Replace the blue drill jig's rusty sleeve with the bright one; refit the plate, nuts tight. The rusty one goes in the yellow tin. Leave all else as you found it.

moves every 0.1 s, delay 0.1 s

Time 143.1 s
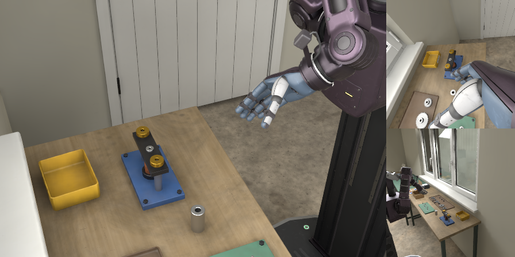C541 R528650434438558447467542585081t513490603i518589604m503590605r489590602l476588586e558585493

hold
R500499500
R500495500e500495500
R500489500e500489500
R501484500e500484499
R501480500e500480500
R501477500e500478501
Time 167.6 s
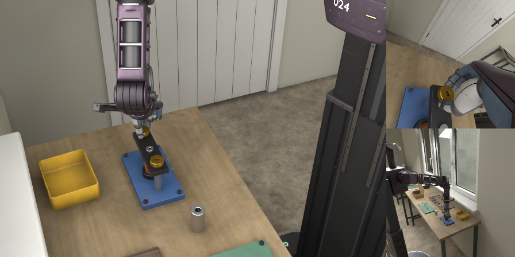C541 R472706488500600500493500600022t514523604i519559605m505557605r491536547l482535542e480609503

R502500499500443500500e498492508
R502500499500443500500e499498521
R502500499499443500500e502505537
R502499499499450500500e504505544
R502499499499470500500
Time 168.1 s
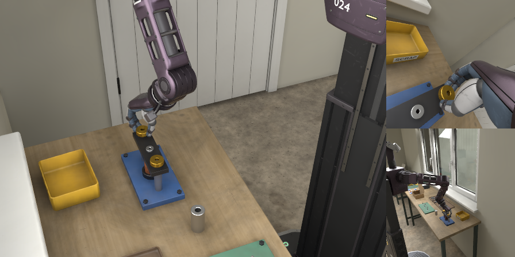C541 R473706489500600501411500545022t512524604i520559605m505558605r491536547l482535542e480608516

hold
Rt503525490
R502499498500500500500
hold
hold
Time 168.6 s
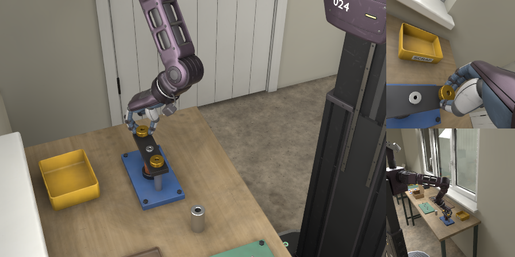C541 R473706489500600501404500529022t512524604i520560605m505559605r491536547l482535542e481609518

R501499498499501500500t502516495i499492498m500493498e501502505
R501499498500503500500t500504499i500498499m500498499e502505506
R501500499500506500500t500498500i500501500m500501500e501504502
R501500499500512500500t500497500i500503500m500503500
R501499499500530500500t500492500i500506500m500506500r500500501l500500501
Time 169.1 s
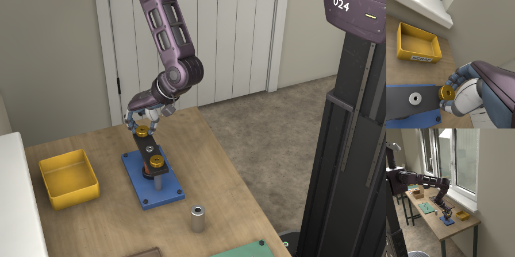C541 R473706489500600501406500535026t511522604i520561605m505561605r491536547l482535542e481610519

R501500500500546500500t501491500i500506500m500507500r500499503l500499503
R501500500500554500500t501494500i500502500m500503500r501497504e500507480
R501500500500556499500i500499500m500499500r500499505l500499503e499502477
R502500500500556499500e498495474
R502499499500556500500r500500502l501498503e498494477
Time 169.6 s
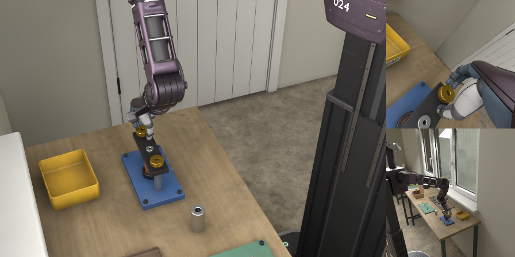C541 R473706488500600500467500594039t512514604i520565605m505566605r492534552l481534546e481612508

R501498499501557500500r500500502l501499503
R501499500500556499500e501506499
R501500501500556499500r500500502e502505504
R502500500500556500500l500500501
R502499500500555500500
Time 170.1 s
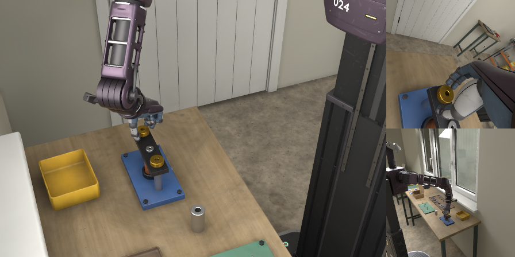C541 R472706488500600500564500577038t512514604i520565605m505565605r492534555l482533549e481614507

R502499500500555500500
R502499500499555500500
R502500500499556500500
R502499500500556500500
R502499500500555500500
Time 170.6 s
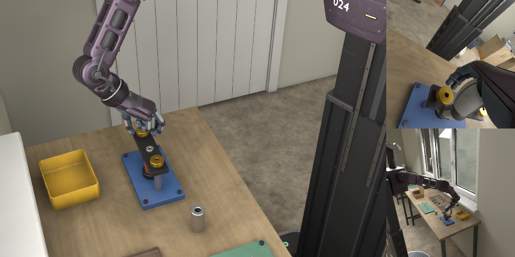C541 R473706488500600500600500494038t512514604i520565605m505565605r492534555l482533550e482616519

R502499500499555500500
R502499500499556500500
R502499500499556500500
R502499499499555501500
R503499499500555501500
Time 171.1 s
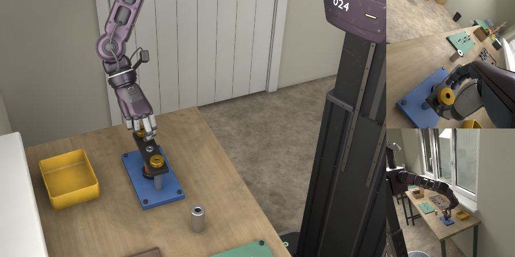C541 R472706488500600500538500407038t512514604i520565605m505565605r492534555l482533550e489611542

R503499499500556500500
R502499498499556500500e506496512
R502499498500556500500
R502499500501556500500
R501499500500555501500
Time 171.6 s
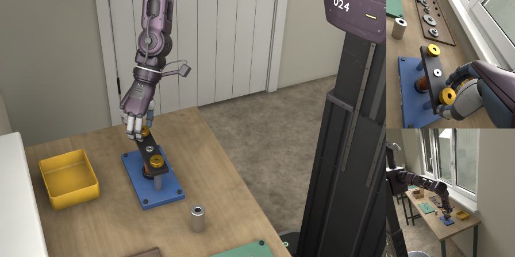C541 R473706488500600500440500420038t512514604i520565605m505565605r492534555l482533550e491610548

R501499499500556501500
R501500498500556500500
R500500498501556500500e492520471
R500500499501553500500
R501500497501542500500e488506465
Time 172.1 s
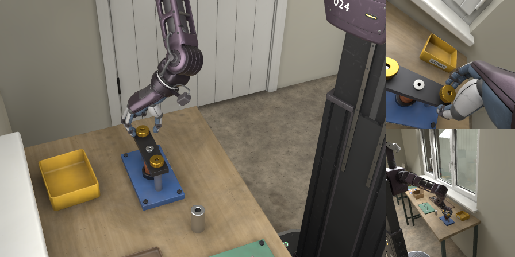C541 R473706489501600500400501510038t512514604i520565605m505565605r492534555l482533550e489619536

R502501498501531500500e483491460
R499499498501526501500e482482459
R498498499501525501500e487485465
R498498499500520501500e493491477
R499498499500510501500
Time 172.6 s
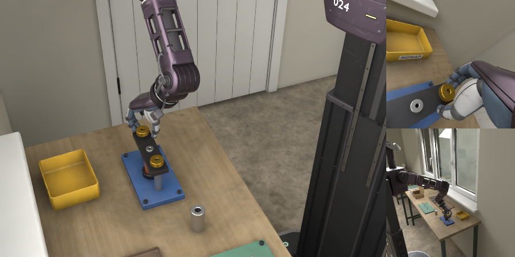C541 R473706489500600500421500561038t512514604i520565605m505565605r492534555l482533550e482614519

hold
hold
R501500499t500504500i500496500m500495500
Rt500511500i500488500m500488500
Rt500511500i500488500
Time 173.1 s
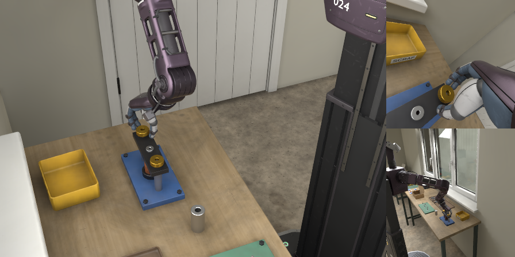C541 R473706488500600500424500565033t512516604i520563605m505562605r492534555l482533550e482614518

Rt501503499i500499499m500499499
Rt501509497i499497498m500497497r500500498l501500498
Rt502519494i498492497m500492496
R502499498500497500500t502520493i498489497m499490496r500500497
R501499499500479500500t502521492i498485496m499487495l501500498
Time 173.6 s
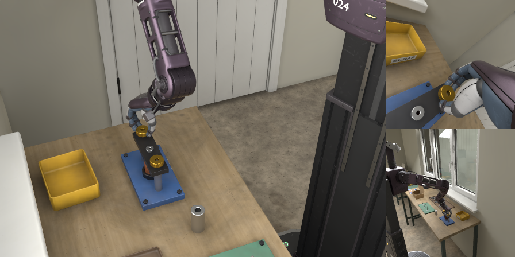C541 R473706488500600501424499565023t512524603i520560605m505559605r492534553l482533548e482614518

R501499499500458500500t502521493m500486495r500500498e505497529
R502499499500446500500r500500498l500500498e511500545
R502499499499443500500r500500498l500500498e514496549
R502499498499442500500r500500498e515492545
R502499497500442500500
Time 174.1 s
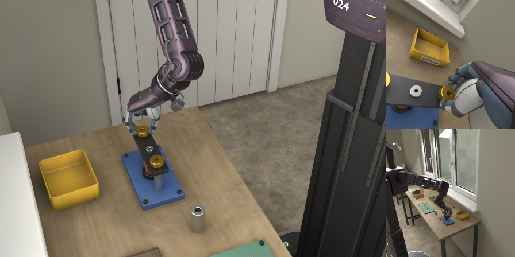C541 R472706489500600500400500499022t512524604i520559605m505558605r492534551l482533546e485613534

R502499497500442500500t503522492i499487497r500501498l500501499
R502499497499442500500
R502499497499443500500t505523491i499489497l500501499
R502499497499443500500
R502499497500443499500t507524491m499488496r500501499l500501499
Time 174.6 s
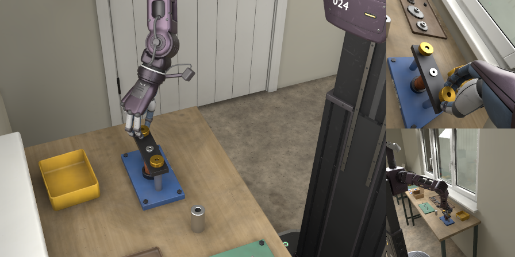C541 R472706489499600499461499408022t509522604i520556605m505557605r492535548l482534544e491608547

R503499498501443499500
R503499498500443500500
R503499497500443499500
R503499497500443499500m501491496r499501499
R504499497500443499500
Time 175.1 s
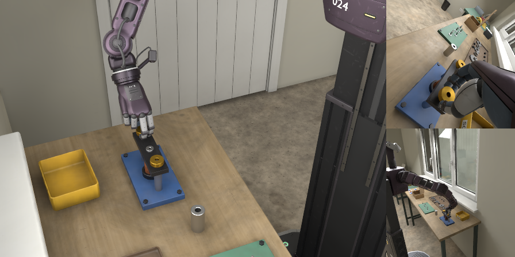C541 R472706489499600500560500420022t513522604i520556605m504556605r492535547l482535543e487615537

R504499498500443500500e488509458
R504499498501443500500e490506457
R504499498501443500500e490501456
R504499498501443499500t502526490m500492497e492495457
R504499499501442499500e493490461
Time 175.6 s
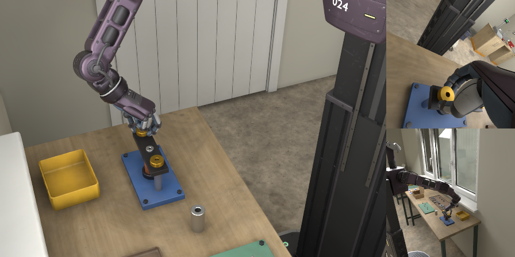C541 R472706488500600499599500512022t515521604i520556605m505555604r491536547l482535543e482617516

R503499499501443500500e495488467
R503499499500443500500t500525491
R503499500500443500500
R503499500500443500500
R503499499501443500500e498488490
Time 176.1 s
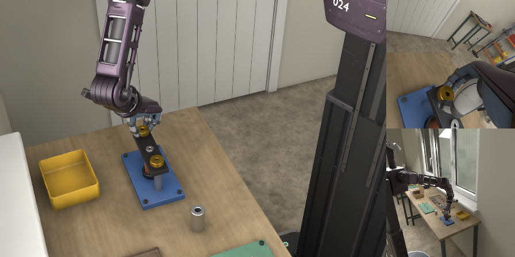C541 R472706488501600500540500592022t515522604i521557605m505556605r491536547l482535543e481611505

R502499499500443500500
R502499499500443500500t499525491
R502499499500443500500
R502500499500443500500e499498518
R503500499499443500500e501505537
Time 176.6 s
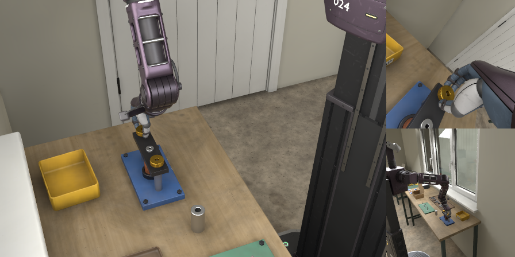C541 R472705489501600501449499586022t513523604i521558605m505557605r491536547l482535543e480607504

R503499499499445500500t501523492i498488497m500488496e504507548
R502499499499464501500e505506536
R502499499499486501500
hold
hold
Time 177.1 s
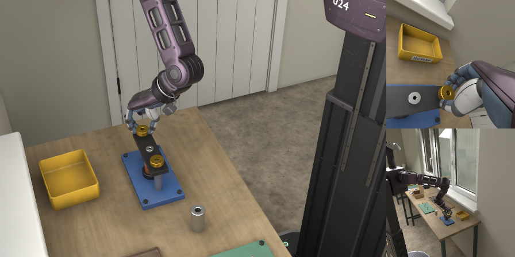C541 R473705489499600501404499529022t512524604i521559605m505559606r491536547l482535543e481609520

R501500498500502499500t501517494i498489497m500489496
R501500499500503500500t501507498i499496499m500496499e501503503
R501500499499507500500t500499500i500501500m500501500
R501500499499513500500t501497500i500503500m500503500
R501500499500530500500t501495500i500505500m500504500
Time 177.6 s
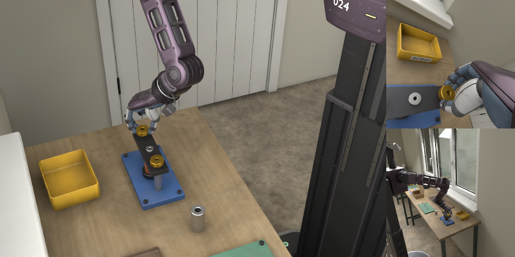C541 R473705489500600501406499533024t511523604i521560605m505560606r491536547l482535543e481610520

R501500499500547500500t501491500i499507500m500506499r500500501l500499503
R501499499500555500500i499503500m500503500r500498505e499505477
R501500500500556499500t500496501m500501500r500499504l501498503e498500475
R501499499500556499500r500499505l501499504e497493472
R501499499500556500500i500499500r500499504e498494477
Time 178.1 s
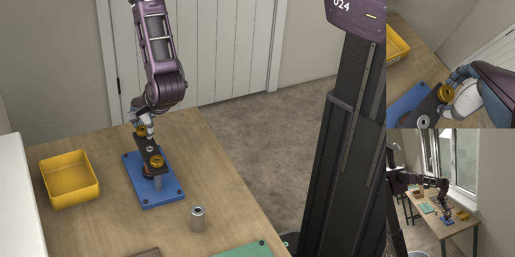C541 R473706488501600500467500594039t512514604i520565605m505565606r491535551l482533546e481612508

R500498499501556500500
R501499500500556500500r500500502l500500501
R502500501500556500500l500500501e501506503
R501500501500556500500
R501499499499555500500
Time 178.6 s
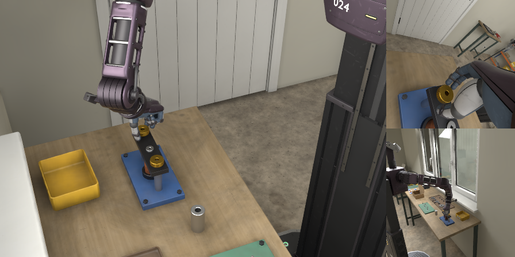C541 R473706488500600500564500577038t512514605i520565605m505565606r491534555l482533550e481614507

R502499500499555499500
R502499500500556500500
R502499500500556500500
R502499500499556500500
R502499501499555500500
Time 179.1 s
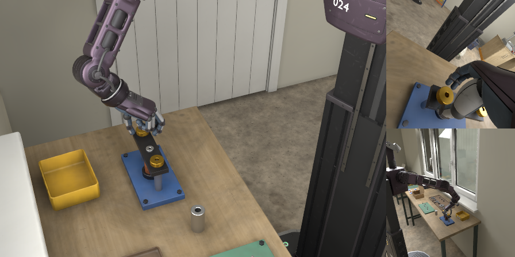C541 R473706488500600500599500485038t512514605i520565605m505565606r491534555l482533550e483615523

R502499501500556500500
R502499500500556500500
R502499499499556500500
R503499499499555501500
R503499499499556501500
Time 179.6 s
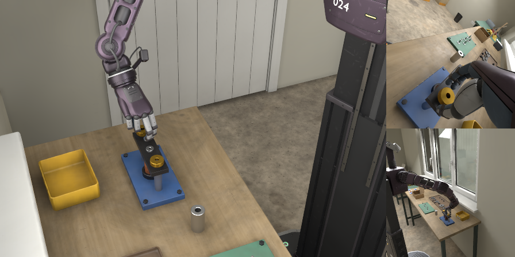C541 R472705488500600500539500408038t512514605i520565605m505565606r491534555l482533550e489611542

R502499499499556500500
R503499499500555500500e506494512
R502499498500556500500
R502499499501556500500
R502499499500556501500e498513491
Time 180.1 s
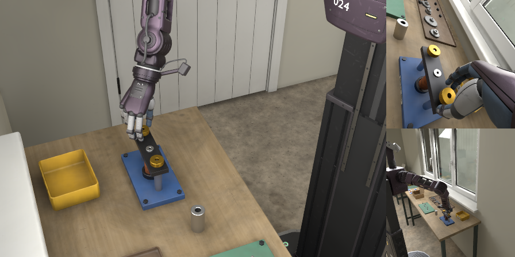C541 R472705488500600500450500413038t512514605i520565605m505565606r491534555l482533550e492609548

R501499499500555501500
R500500498500555500500
R501501498500556500500e491519470
R501500498501554500500
R501499497501543500500e490509468
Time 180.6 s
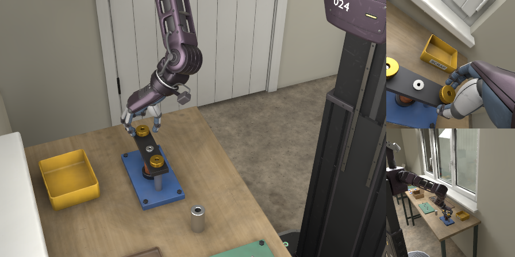C541 R473706489500600500400500508038t512514605i520565605m505565606r491534555l482533550e488619536

R502500498501530500500e485493464
R500499498501524501500e483484461
R498498499501524501500e487486465
R499498499500520501500e492490475
R500499499500511500500
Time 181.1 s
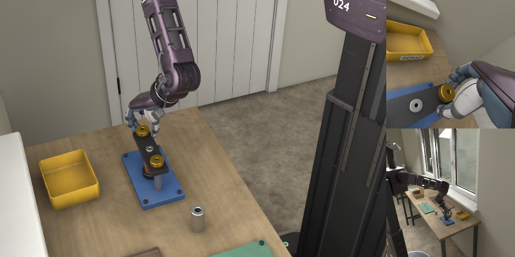C541 R473705489500600501419500559038t512514605i520565605m505565606r491534555l482533550e482614519

hold
hold
Rt500505500i500496500m500496500
Rt500512500i500488500m500487500
Rt500504499i500498499m500498499
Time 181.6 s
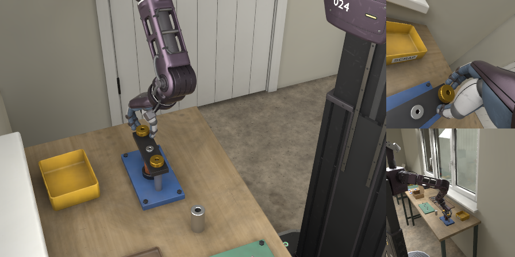C541 R473705488500600500423500564033t512517605i520562605m505563606r491534555l482533550e482614518

Rt501510497i499495499m500496498r500500499l500500499
Rt502517494i498492497m499492496r500500497l501500498
Rt503524492i498487497m499488496
R501499499500499501500t502520493i498488497l501500498
R501499499500481500500t501514496i499490498m500491497r500500498l501500498
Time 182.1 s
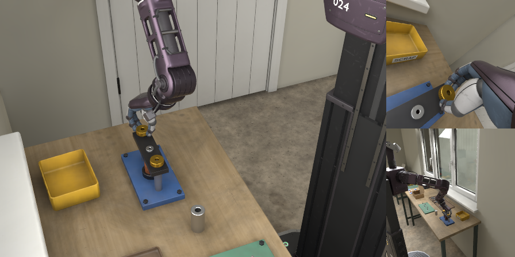C541 R473706488500600501423500563022t513524604i520559605m505559605r491534553l482533548e482614518

R501499499500459500500r500500498e505498528
R502499499499447500500r500500498l500500498e511499545
R502499499499443500500t502516495r500500498l500500498e515497550
R501499498500442500500t502517494i499489497m501490497r500500498
R501499498500442501500t503519493r500501498l500501498e514489538
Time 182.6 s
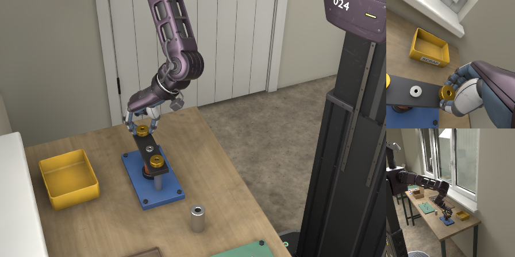C541 R473706489500600500401500489022t512524604i520559605m504559605r492534550l482533545e487612538

R501499497499443501500t503521492i498488497m500488496r500501498
R502499497499442500500t505523491
R502499497499442500500t505524491r500501499l500501499
R502499496500443500500
R502499497501443500500
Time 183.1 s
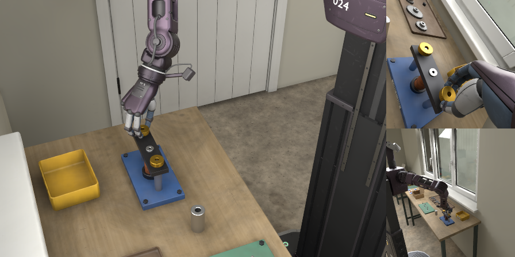C541 R472705489499600499460499408022t510523604i519557605m504558605r492535548l482534543e491608547

R502499497501443499500
R503499497500443499500
R503499497500443499500
R503499497500442499500
R504499497500443499500
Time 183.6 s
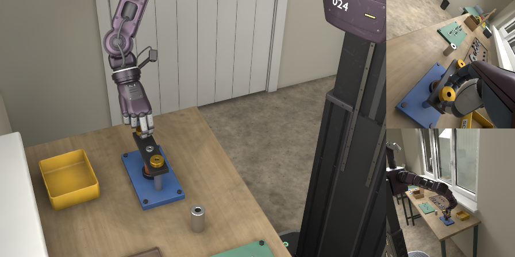C541 R472705489499600500559500419022t511522604i519557605m504557605r492535547l482535543e487614537

R504499497500443499500
R504499497500443500500
R504499497501443500500e491502457
R505499497501442500500e491495456
R504499498501442500500m500492497r500501499e493492461
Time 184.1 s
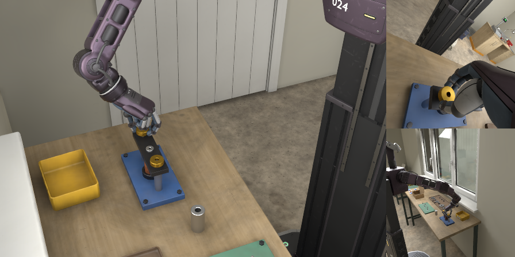C541 R472705489500600499600500510022t513522604i519557605m504556605r492535547l482535543e482616516

R504499499501443500500e496492471
R504499499500443500500e497492478
R504499499500443500500
R503499499500443500500t500526490
R503499499501443500500
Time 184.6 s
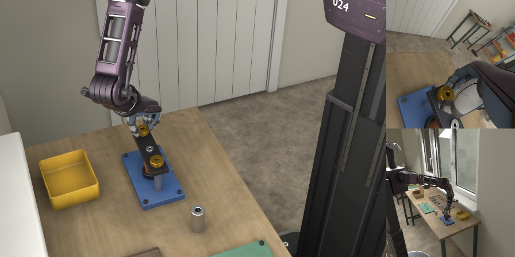C541 R472705488500600500542500591022t514522604i520557605m504556605r492536547l482535543e481611506

R503499499501442500500
R503498499500443500500
R503498499499443500500
R503498500499443500500
R503499499500444500500t503523492m501489496e500498525
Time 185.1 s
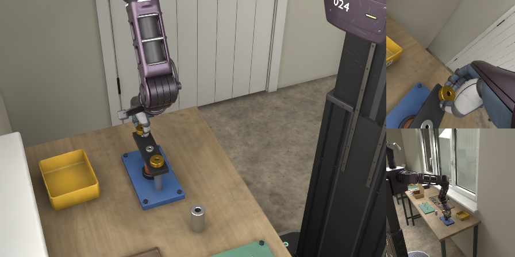C541 R472705488500600501441500581022t511523604i520558605m504558605r492536547l482535543e480606507

R503499499500445500500e503504542
R503498499500462500500e504504538
R503498500499484500500
hold
R502500498
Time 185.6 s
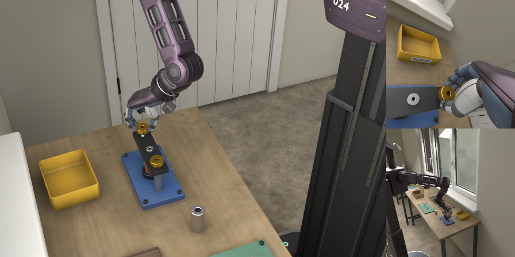C541 R473704489500600500404500529022t511523604i520558605m505558605r492536547l482535543e481608520

R502500499500501500500
R502494503500506500500
R502488507500514500500e501496512
R501488515500527500500e502499511
R501493523500540500500e502502508
